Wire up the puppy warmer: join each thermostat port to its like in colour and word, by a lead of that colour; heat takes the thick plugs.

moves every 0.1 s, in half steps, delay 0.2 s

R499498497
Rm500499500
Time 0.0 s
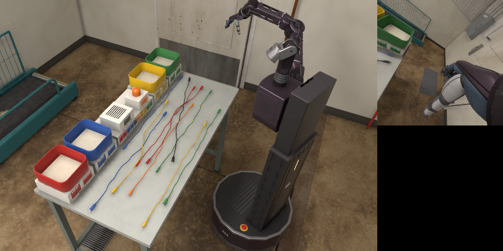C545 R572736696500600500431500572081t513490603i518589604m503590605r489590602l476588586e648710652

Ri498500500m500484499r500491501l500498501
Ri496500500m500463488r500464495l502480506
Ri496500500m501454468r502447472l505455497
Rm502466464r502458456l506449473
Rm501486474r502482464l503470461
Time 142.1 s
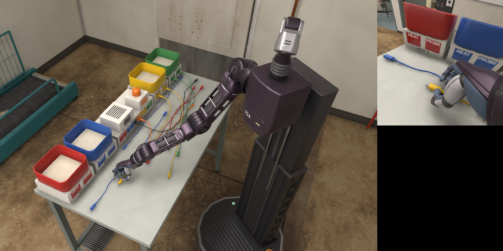C545 R430814475480588458410500543010t515524591i515555592m505537562r492534556l482533550e518750509

R502508501t500502500i500495500
Rt500503500i501495500
Rt500503500i501495500
Rt500501498i501497498
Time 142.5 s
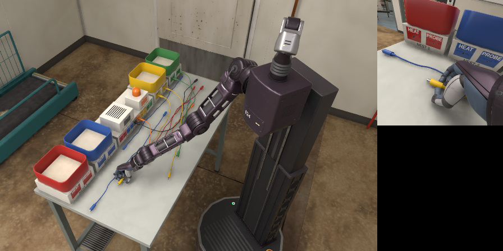C545 R430817476480588458410500543005t515526591i515549592m505537562r492534556l482533550e517749508

R501502498t500506496i501494495m500500498r500500498l500500498
Rt501510495i502491494m500500497l501500498
Rt500506498i500496498r500500497
Rt500503499i499497499m500500497l501501498
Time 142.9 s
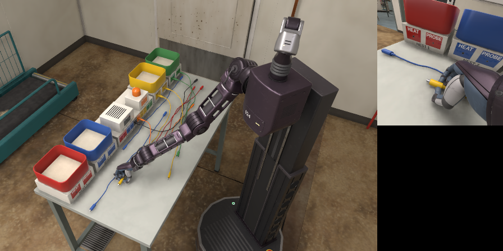C545 R430817476480588458410500543003t515527589i517547591m505537560r492534554l482533548e517749507

Rr500500498
Rt501504499i501496498m500500497r500500498l500500498
Rt501503499r500500498l500500498
R502496501t501505498i501495497m500500497r500500498
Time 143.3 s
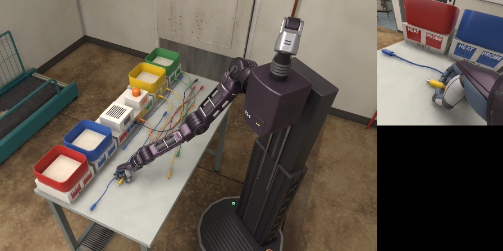C545 R430817475480588458410500543004t515526590i515548591m505537557r492534552l483533546e517749507

R503488503t501506498r500500498l500500498
R505474509500502500500t501508497i501493497m500500498r500500498l500501498
R510460517500506500500m500501498r500501498
R520446534501514498500
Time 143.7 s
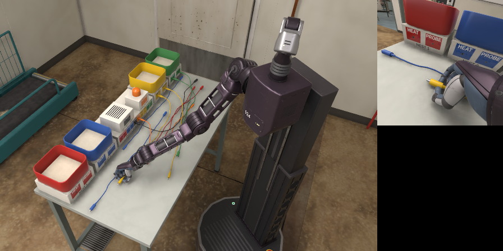C545 R430815476480588458410500544003t515527590i515548591m505537554r492534549l482534544e518750509

R530438553502524496500e548526546
R540434575503536493500t501509496i502491495r500501499l500501500
R546434593504548491500t501511495i502489494
R550442605503556488500t501512494i502488493e545516534
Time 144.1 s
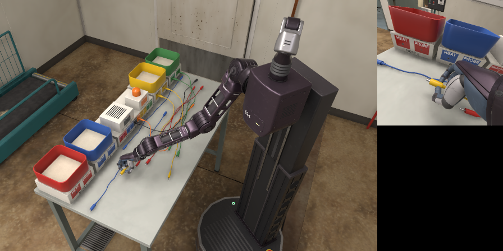C545 R435804486476589462418502557004t515527590i516548591m505538553r492535548l482535543e527755517

R552454610501558487500t502514493i501487492r499501499e537512531
R550468614500558489500t503516492i502486491e532508526
R549482613498556490500
R545492616497558492500e528508505
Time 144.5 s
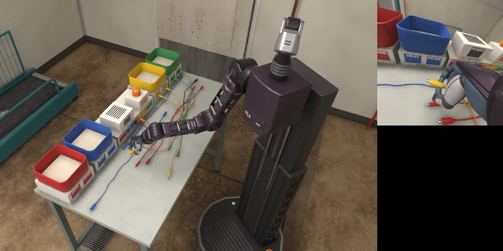C545 R446794511470592474448508585003t515527590i516547591m505538553r491536547l482535543e535758523

R544498618494558493500e527510472
R544502620493556497500e522510453
R544504620492556499500e513504458
R541510621493556501500e501502481
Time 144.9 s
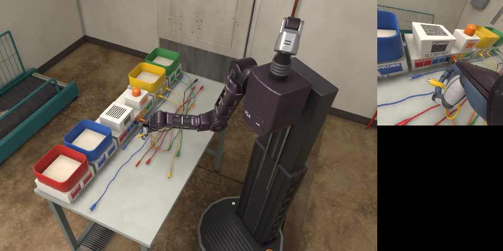C545 R453793532466592480480513597003t515527590i516547591m505538553r491536547l482535543e541760520

R534518622492554503500e494498504
R527530619492550508500e487496521
R519540616494548508500e481492531
R509548603494542508500
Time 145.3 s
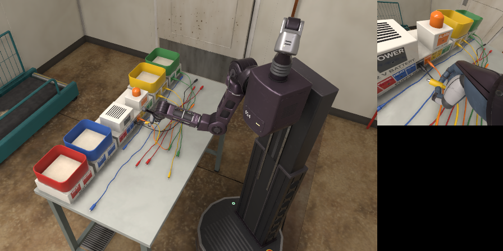C545 R459796556458590488514519597003t515527590i516547591m505538553r491536547l482535543e541760520

R495548585497534507500
R484544560498526506500
R478536538498518504500
R476526522499510502500
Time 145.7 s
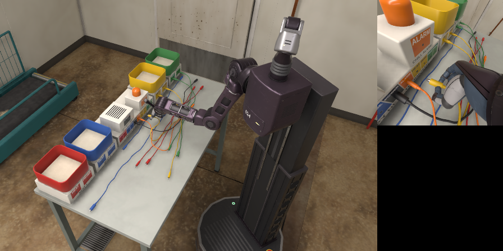C545 R459805574451587497536524590003t515527590i516547591m505538553r491536547l482535543e534757526

R480518511
R490510504500502500500t502514493i503487492
Rt501509496i502491495l500500499
Rt500507497i501493497
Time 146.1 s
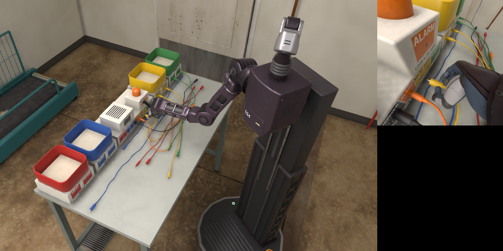C545 R455810577451587498540525588003t515527590i516547591m505538553r491536547l482535543e528755528

R501498498
hold
hold
R496498500504500502500
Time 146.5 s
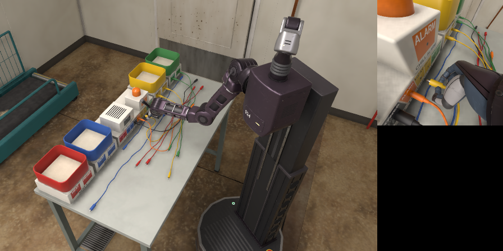C545 R455810577451587498541525588004t515527590i515547592m505538553r491536547l481535542e528754528

R491500501503502503500
R488500502503502503500
R488500504
R490498504
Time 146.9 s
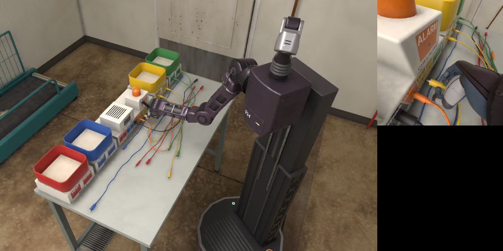C545 R453810578449586500541524588004t515527590i515547592m505538553r491536547l481535542e527754528

R492498503
R495498502
R495498502
hold
